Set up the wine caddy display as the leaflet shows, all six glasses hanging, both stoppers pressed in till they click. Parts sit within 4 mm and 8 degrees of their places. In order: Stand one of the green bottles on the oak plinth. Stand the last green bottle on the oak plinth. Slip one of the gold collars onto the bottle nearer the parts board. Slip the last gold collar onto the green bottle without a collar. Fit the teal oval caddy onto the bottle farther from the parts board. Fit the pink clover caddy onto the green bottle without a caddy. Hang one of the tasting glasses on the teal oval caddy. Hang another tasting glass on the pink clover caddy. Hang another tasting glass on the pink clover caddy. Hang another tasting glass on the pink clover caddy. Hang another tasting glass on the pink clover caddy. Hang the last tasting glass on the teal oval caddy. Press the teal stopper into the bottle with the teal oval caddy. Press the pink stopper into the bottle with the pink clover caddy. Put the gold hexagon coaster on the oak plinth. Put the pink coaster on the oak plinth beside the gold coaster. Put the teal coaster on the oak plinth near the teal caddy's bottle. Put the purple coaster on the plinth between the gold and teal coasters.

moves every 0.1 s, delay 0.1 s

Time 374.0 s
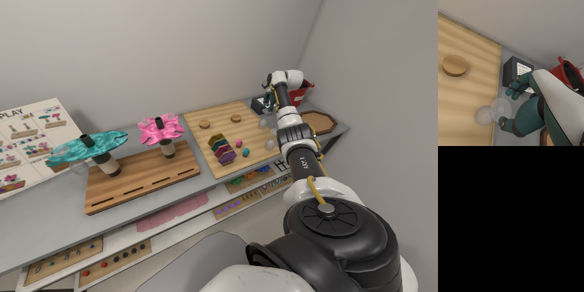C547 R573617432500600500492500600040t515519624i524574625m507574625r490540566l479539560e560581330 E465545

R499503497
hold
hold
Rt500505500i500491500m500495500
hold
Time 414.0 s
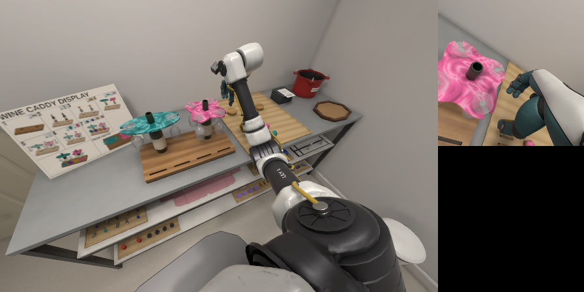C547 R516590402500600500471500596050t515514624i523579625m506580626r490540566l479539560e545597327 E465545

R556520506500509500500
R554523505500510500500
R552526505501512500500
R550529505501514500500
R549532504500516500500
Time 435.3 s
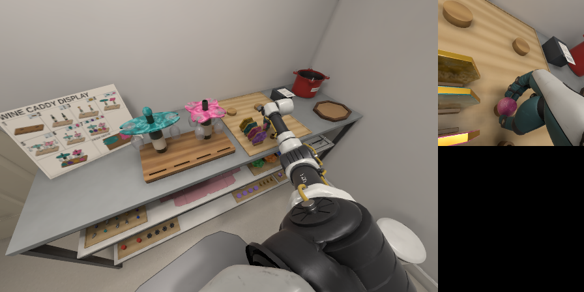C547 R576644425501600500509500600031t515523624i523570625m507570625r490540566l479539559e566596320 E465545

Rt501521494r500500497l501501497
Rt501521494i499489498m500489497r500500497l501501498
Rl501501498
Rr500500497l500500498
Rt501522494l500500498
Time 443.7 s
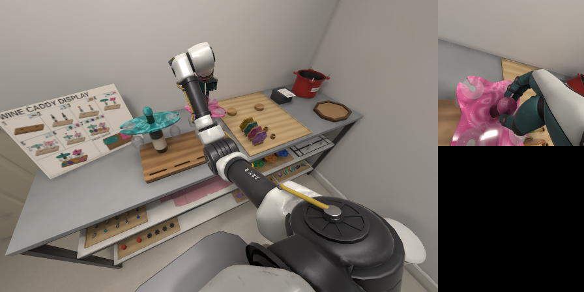C547 R488590407500600500509500600031t515523624i525568625m506569625r490543556l478542551e505592323 E465545

Rt500492499i500508500m500508500r500499501l500499501
Rt500488499i499512500m500513500r500499504
Rt500492500i499508500m500508500l501498505
Rt500497500i499503500m500503500r500499507l500499503
Rt500501501l501499506
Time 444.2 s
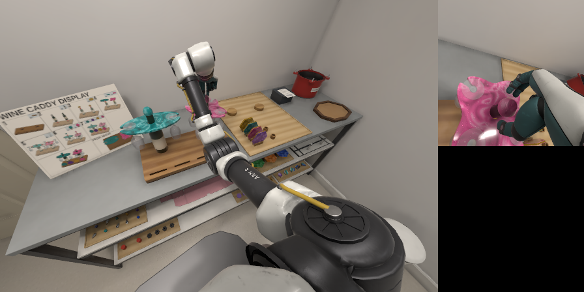C547 R488590407500600500509500600053t515512624i524580625m506581625r490541560l478540554e505591324 E465545

Rr500499505
Rr500500502l501499504
Rt500501500r500500501
hold
Rt500504500i500497501m500497501
R499491498t500512500i500488500m500489500
R500482498i500488500m500488500
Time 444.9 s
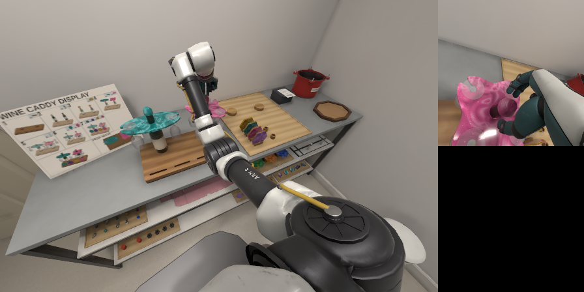C547 R488590407500600500509500600047t515516624i524578625m506578625r490540566l479539559e505591324 E465545

R503480499500498500500t500511500i500488500m500488500
R508485500500495500500t500503500i500495500m500495500
R516491501500491500500t500503500i500497500m500495500
R523495503501488500500m500499500
R533504507500486500500t500509498i499495499m500496499r500500499l500500499
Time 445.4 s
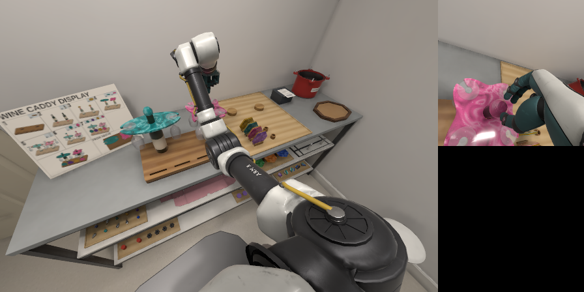C547 R492583407500600500501500600022t515527625i524564625m506565625r490540566l479539559e510589327 E465545

R541513510500485500500t500502500i500499500m500499500r500500501l500500501
R546522512500484500500t500508498i499496499m500495499r500500499l500500499
R545529512500483500500t500498501i500502501m500501501r500500501l500500501
R544533512500484500500
R542535512500487501500
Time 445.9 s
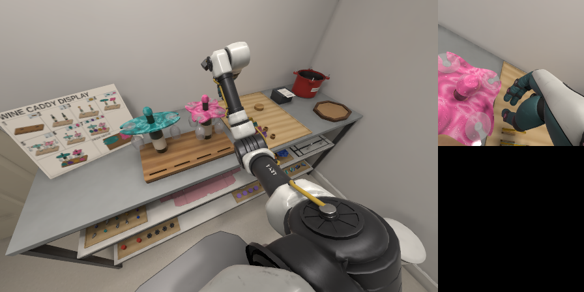C547 R510592412501600500476500597012t515534623i523561625m506561625r490540565l479539559e532593329 E465545

R541536513501489501500m500501500
R541537513501491501500
R540536513501492500500
R539535513500493500500
R535531512500494500500
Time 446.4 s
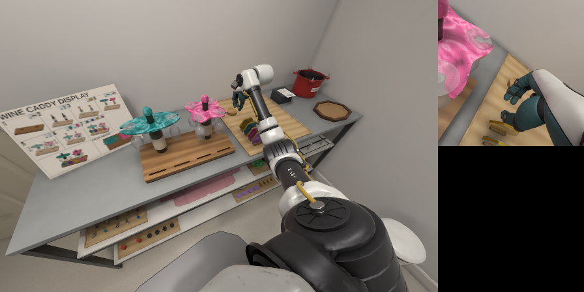C547 R531611419500600500458500591018t515531625i523563626m506563625r490540566l479539560e554594326 E465545

R531527510501495500500
R524521507501496500500
R519517505501497500500
R511509502
hold
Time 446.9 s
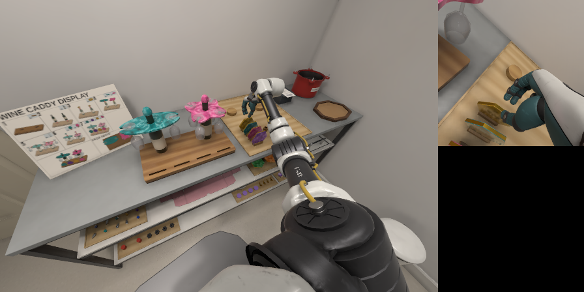C547 R545625425500600500450500587018t515531625i523563626m506563625r490540566l479539560e559591326 E465545

hold
hold
hold
R500502499500503499500
R499506499500505499500
R499510499499506500500
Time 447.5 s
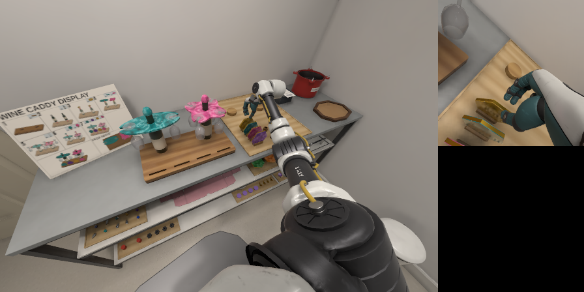C547 R547626425500600501451500587018t515531625i523563626m506563625r490540566l479539560e559592326 E465545

R499512499499505500500
R499513499500504500500
R499511498
R500506498
hold
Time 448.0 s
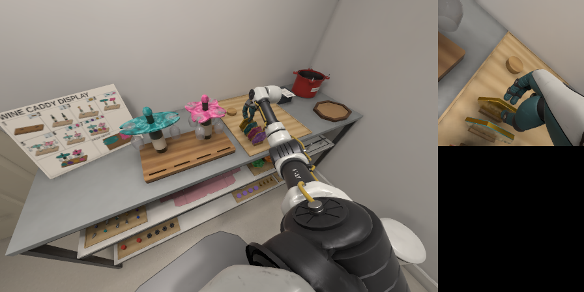C547 R546633425500600500458500591018t515531625i523563626m506563625r490540566l479539560e558595325 E465545

hold
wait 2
Rt500506500i500493500m500495500
hold
Rt500506500i500493500m500494500
Rt500505500i500493500m500494500
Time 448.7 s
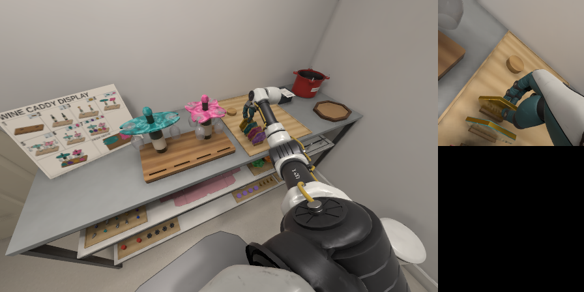C547 R546633426500600500458500591008t515535625i524557626m506559626r490540566l479539560e557595325 E465545

Rt500501500i500497500m500494500
Ri500498499m500497500
Rt500509497i499493497m500498498r500500499l500500499
Rt501518494i499493497m499496497r500500497l501500497
Rt502523491i498492496m499494496
